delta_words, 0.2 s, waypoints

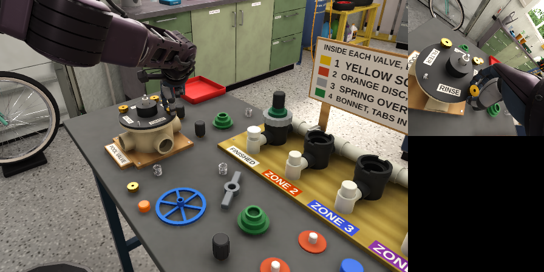R -103 357 710, 0 100 0, -28 0 96, 23, tips 12 20 104, 22 57 106, 2 56 105, -8 35 47, -18 35 43. Base. Camera 471, -2 53 85, 100 5 0

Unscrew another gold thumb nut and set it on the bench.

R left 1 up 1 away 3 cw 4 open 14t501494500i499508499m502507500r499499505l500499503 B500500500
